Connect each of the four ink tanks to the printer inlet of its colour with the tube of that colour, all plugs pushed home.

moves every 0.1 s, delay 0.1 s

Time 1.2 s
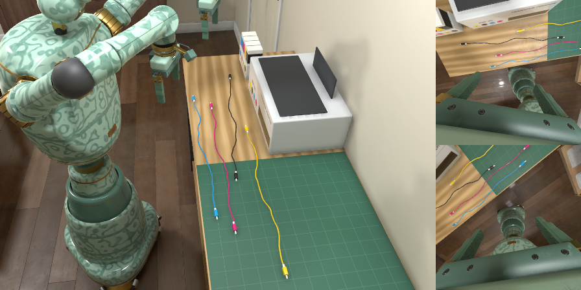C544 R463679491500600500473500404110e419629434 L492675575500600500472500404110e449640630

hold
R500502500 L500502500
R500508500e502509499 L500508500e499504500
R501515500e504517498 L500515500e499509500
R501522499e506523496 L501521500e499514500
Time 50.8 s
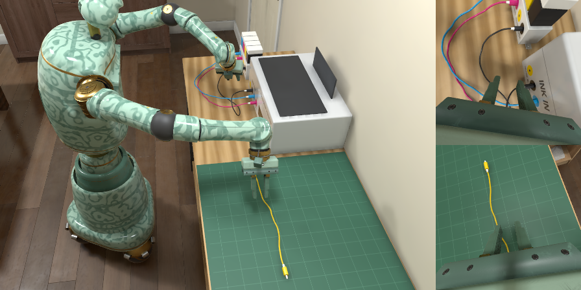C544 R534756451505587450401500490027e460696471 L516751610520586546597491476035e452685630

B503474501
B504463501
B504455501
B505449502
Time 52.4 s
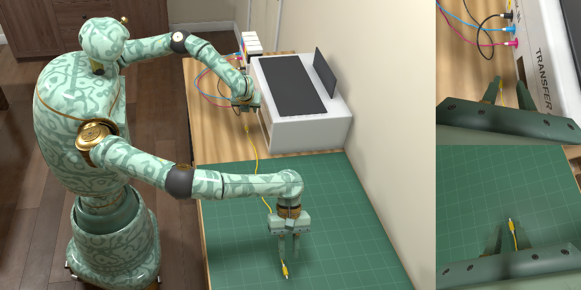C544 R550756397505587450401500489027e476696416 L530751555519586547597491477035e466685575

hold
R499509499 L498511498
R499519498500499500500 L497524498
R499524497 L497530497
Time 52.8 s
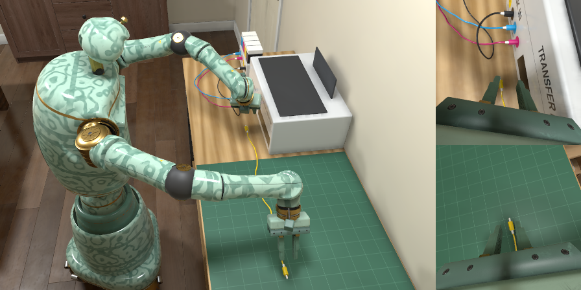C544 R550759396505587450401500488027e476697416 L530754555519586547597491477035e466686575

R499524497500499499500 L497529496
R499522498500499499500 L497528496
R498520499 L497527497500499500500
R499517500500499500500 L498524499
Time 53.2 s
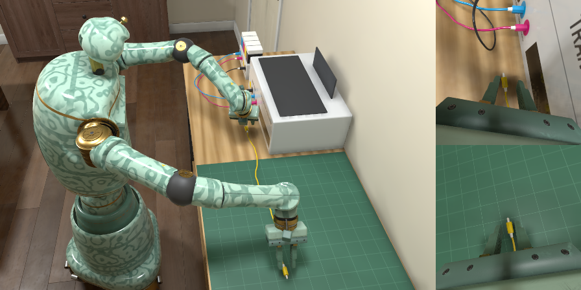C544 R550769395507587450401500487027e477702416 L529767553519586547597491477035e468693574

R500514500 L499519499
R499510500 L499513500
R499505500 L499507500
hold
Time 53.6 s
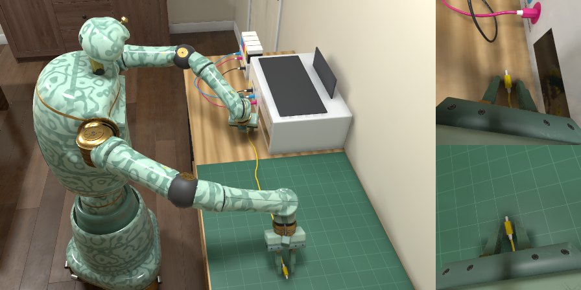C544 R550775395507587450401500486027e477706417 L529774553518586547597491478035e468699572

L500501500
R500500500500500500473 L500501500500500500465
hold
hold
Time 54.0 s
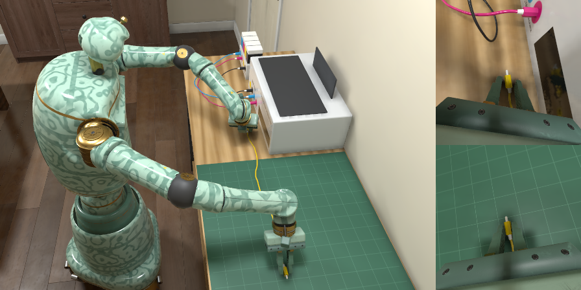C544 R550775395507587450401500486012e477706417 L529775553518586547597492478015e468700572

hold
hold
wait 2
R499487505500499500500 L500488502500502500500
R498475512500497500500 L500475503500504500500
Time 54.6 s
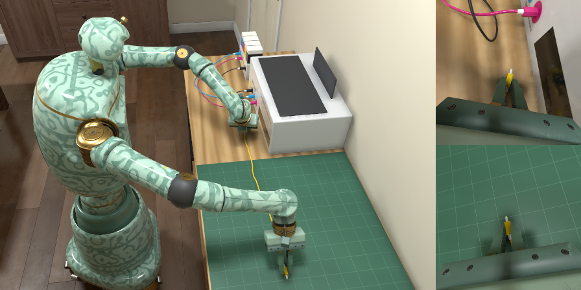C544 R550775395507587450401500486012e477706417 L529774553518586547597492478013e468700572

R496469526500493500500 L499467506500508500500
R493470538500490500500 L498468509500512501500
R492472549500487500500 L498470512499516501500
R491474555500485501500 L498471513499518501500
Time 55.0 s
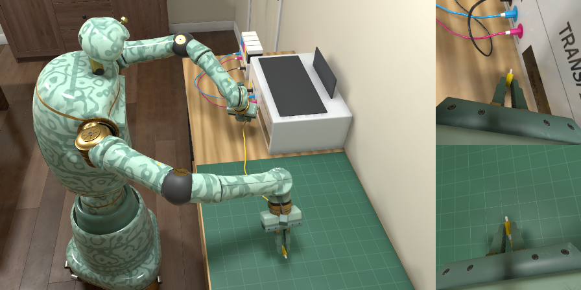C544 R548762408513586452403501474012e475698413 L529761556525586544593492464013e467690579

R490476559500484501500 L497474513500518501500
R489479560500484500500 L496477514500518501500
R488482560500484500500 L495480514500518501500e489486531
R488484562500484501500 L495482514500517502500e488489530
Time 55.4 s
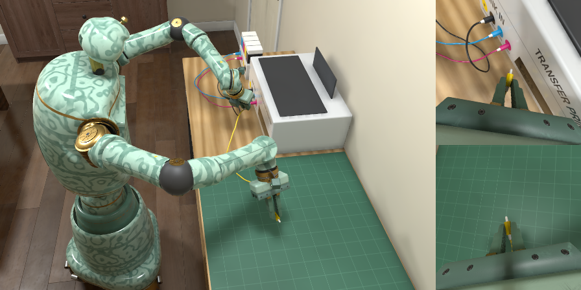C544 R544753433524586455412500453012e474690414 L528751562535587535579492440013e463682593

R488487563501483501500 L495485513500517502500e489493528
R487491563501483500500 L495489514500518501500
R488492563500483500500 L495492514500518501500
R488494564500483500500 L494494514501518501500
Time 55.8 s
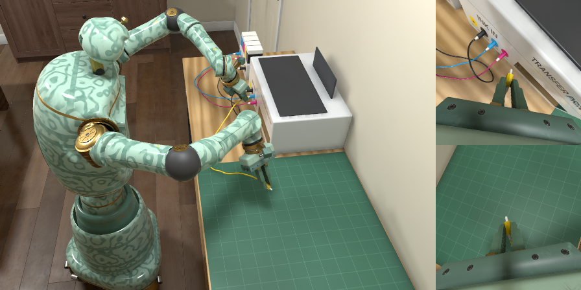C544 R539748459534586463426500432012e477685422 L526745568542588525561494421013e458678606

R488497564500483500500 L495497514501517501500
R489499564501483500500 L496499513501517501500
R490500564501483500500 L496502512501518501500
R491502564501483500500e511504539 L497504512501518501500
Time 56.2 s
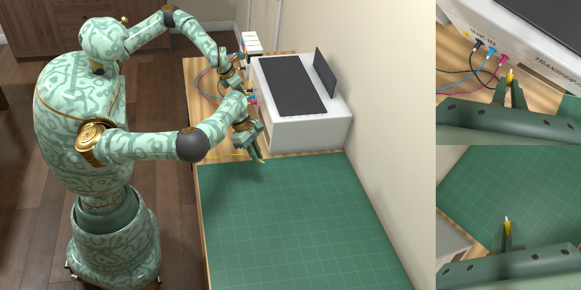C544 R534747487542586472445500416012e482682435 L524744573546588515538496408013e453681618

R492504564500483500500e510508540 L499506512501518500500
R494506564500482500500 L500507510502519500500
R496507562501483500500 L501510509502518499500
R498506558501484500500 L503509508502517499500
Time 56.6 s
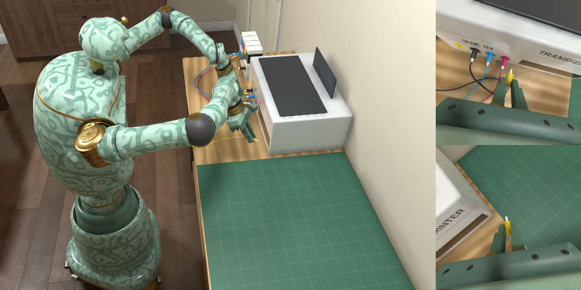C544 R531749515547587483468499405012e486684453 L524747578548588504511498401013e448687627

R499506549501486500500 L503510506501515499500
R500505539501489500500 L503508505501512499500
R500504527500492500500 L502506503501508499500
R501501516500495499500 L501503501501505499500
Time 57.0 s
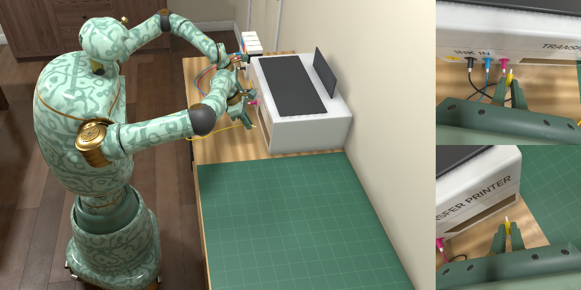C544 R530752534549587493486500401012e487688468 L525751581549587495491499400013e445692632

R501500507
L500500500500501500500
hold
hold
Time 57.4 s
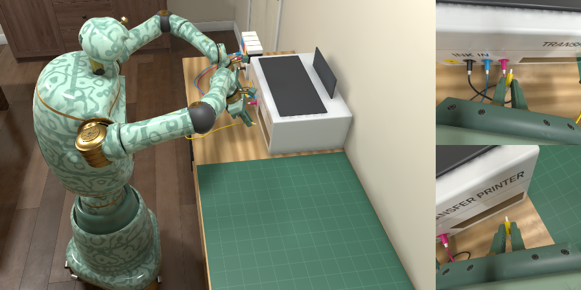C544 R530752537550586495489500401012e486689472 L526751581550587494488500401013e445694633

L499499499
hold
B501504503
B503514510
B505528521
B507542532
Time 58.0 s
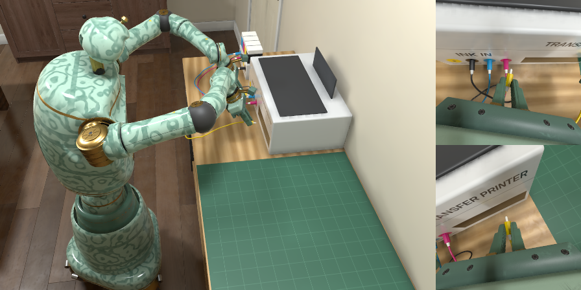C544 R530752541550586496491500400012e487689475 L525751584550587495489501401013e443694636

B508552539
B509557542
B509558543
R499499499 B508554541
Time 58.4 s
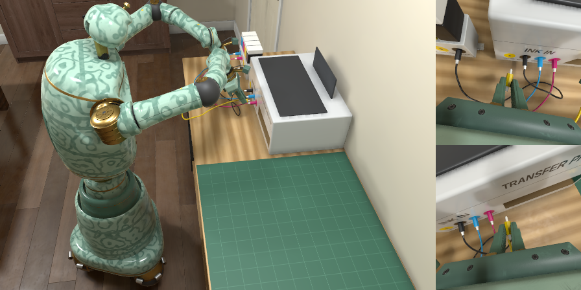C544 R526752579550586500501500400012e490689508 L516752622550587500500500400013e429694663

B507547535
B506535527
B504521516
hold
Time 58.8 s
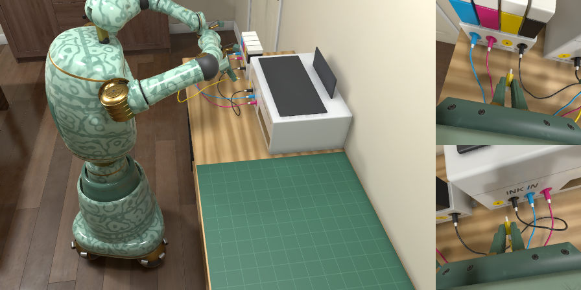C544 R517752615550586505512499401012e489689541 L503752657550587505510499401013e412694688

hold
hold
hold
hold
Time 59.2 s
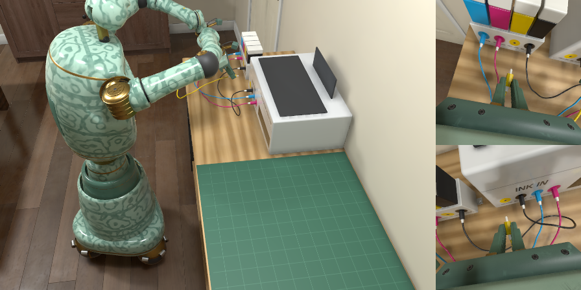C544 R517752617550586506513500401012e489689543 L502751659550587506511500401013e411694690

hold
hold
R507511500 L514511500
R514522500501500501500 L529522502
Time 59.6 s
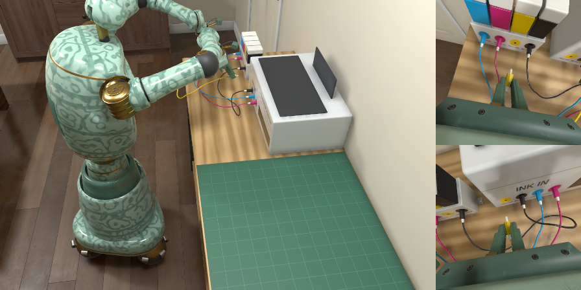C544 R516752618550586506513500401012e489689544 L501751659550587506511500401013e411694691

R517526500 L534526502
R515522499500499501500 L530521502
R509515499 L521513502
R506508499 L513507501
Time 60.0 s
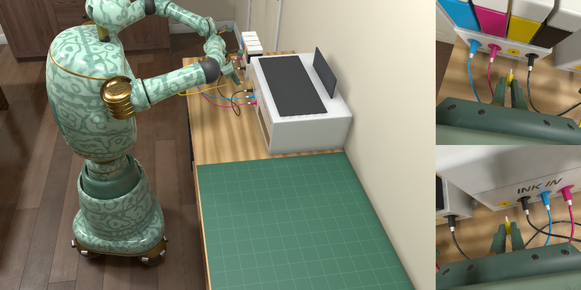C544 R523762618548587507513500401012e490696544 L514761660549587505511500401013e421700684

R503503499500500500500 L506503500
hold
hold
hold
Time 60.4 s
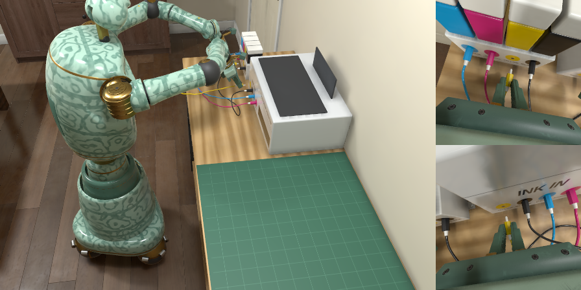C544 R525764618548587507514500401012e490698544 L518763660550587505511500401013e423702682

R505499501 L506499501500498500500
R511499502 L512498502500496500500
R513499502 L514499502
R513499502 L512499502
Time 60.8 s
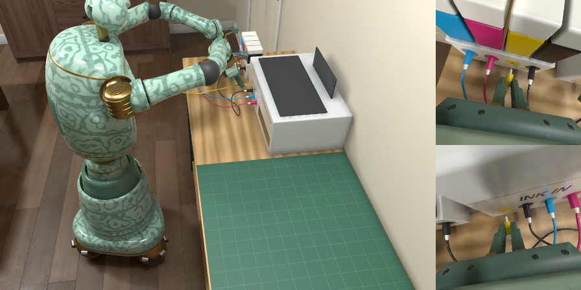C544 R528764618548587507514500401012e490698545 L521763661549587507515500401013e425703680

R511499502 L511499501
R511499501 L512499501501500499500
R513499501500500498500 L513499501501499498500
R516499502 L515500502
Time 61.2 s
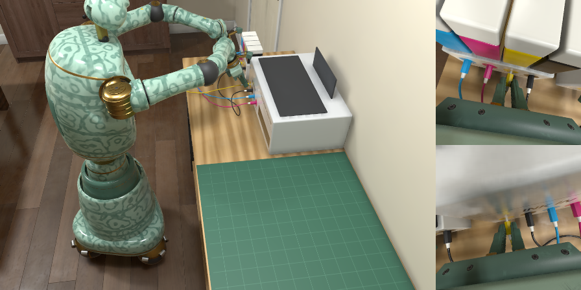C544 R531764619547588506514500401012e489700547 L525763661549587508515500401013e429704676

R517499502 L516500503500500497500
R518500503 L517500504
R518500503 L516500503
L515500503
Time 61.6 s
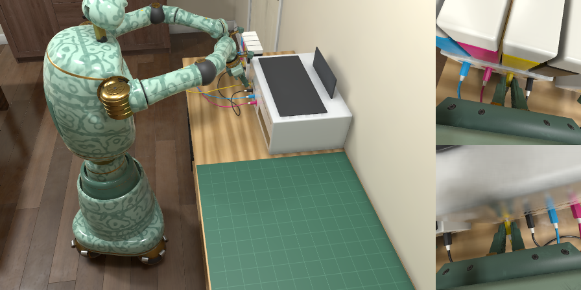C544 R532764619547588505513499401012e488701549 L526763661548587507515500401013e431705674

hold
R518500502502499495500
hold
hold
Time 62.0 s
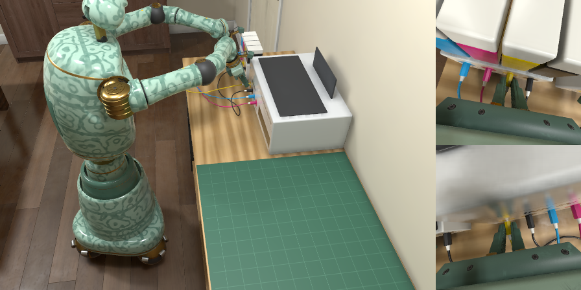C544 R532764619547588506513499401012e488701549 L526763661548587507515500401012e431705674

hold
R519500502
R520500502
R520500502
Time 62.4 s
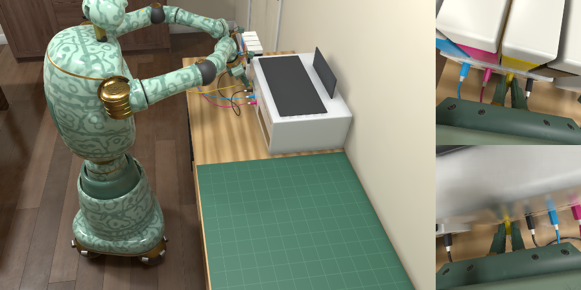C544 R533764619547588506513499401012e488701548 L527763661548587507515500401012e432705674

hold
hold
hold
R513500501501500497500 L510500502
R507500500 L506500501500499497500
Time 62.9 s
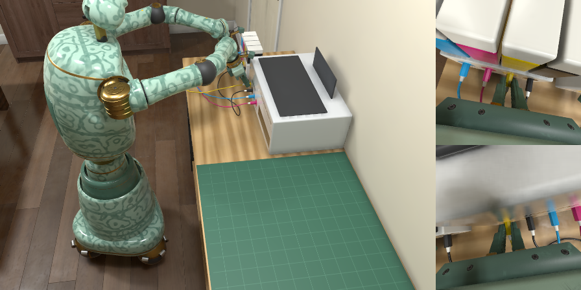C544 R533764619547588506513499401012e488701549 L527763661548587507515500401012e432705674

R503499500501500498500 L502500500
R499499499 L500500500
L499499500500500499500
hold
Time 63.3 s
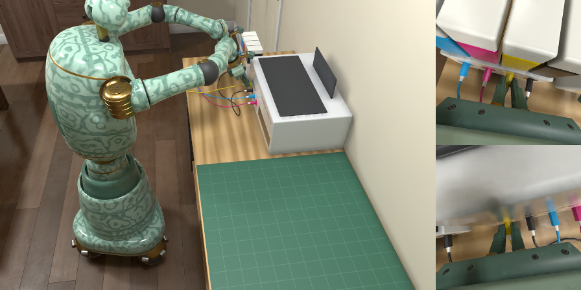C544 R533764619548588506513500401012e489700547 L527763661550587508515500401012e430704676

R499499498500500500500 L500499499
hold
R499499499
hold
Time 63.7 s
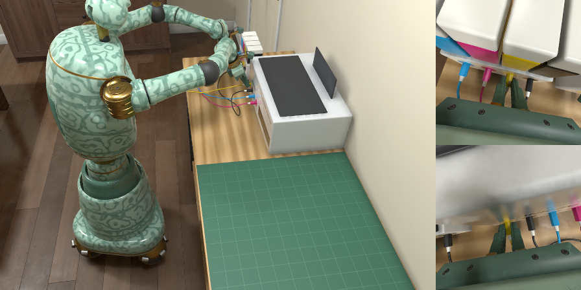C544 R533764619548587507514500401012e489700547 L527763661550586507515500401012e430704676

hold
R498499499500500500520 L499499500500500500520
hold
hold
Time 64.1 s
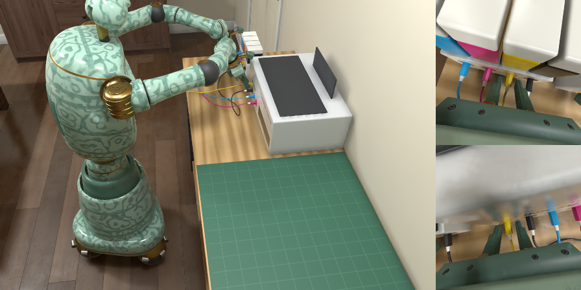C544 R533764619548587507514500401032e489700547 L526763661550586507515500401033e429704676

hold
R499497500 L498497499
R492487499 L492487498e495488505
R485474498 L485474497
R479465497 L478465496
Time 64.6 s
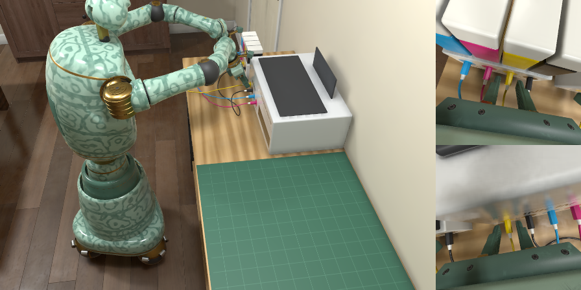C544 R532762619548587507514500401032e489698546 L525761661550586507515500401032e428702677

R475462497 L475463496
R473461496e498474492 L473461496
R473462496 L473461496
R478470497 L478470496
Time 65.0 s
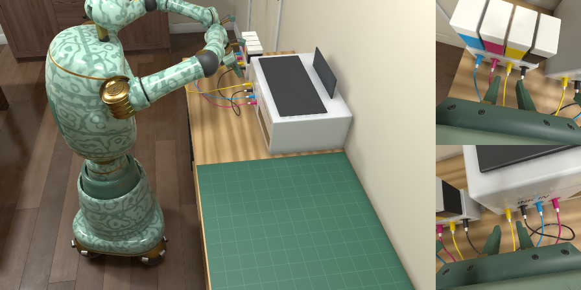C544 R522747618548587507514500401032e489687542 L515746660550586508515500401032e420693683

R486480498 L486480497
R493490499 L494491498
L498497499
hold
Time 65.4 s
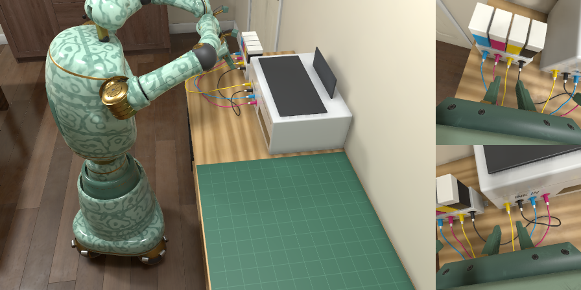C544 R515737617548587507514500401032e487680541 L509737659550586508515500401032e416688686

hold
hold
hold
hold
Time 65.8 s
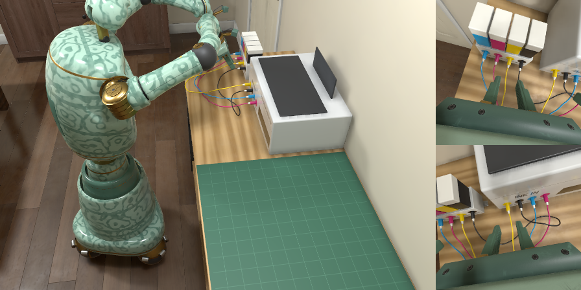C544 R515737617548587507514500401032e487680541 L509737659550586508515500401032e416688686

hold
hold
hold
hold
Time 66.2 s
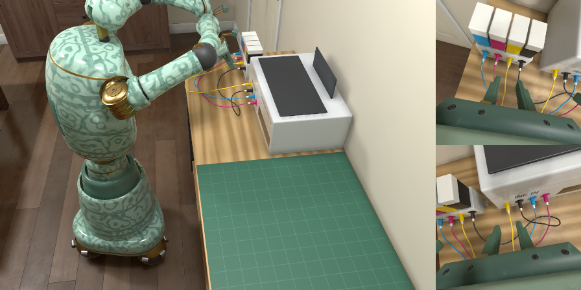C544 R515737617548587507514500401032e487680541 L509737659550586508515500401032e416688686

done
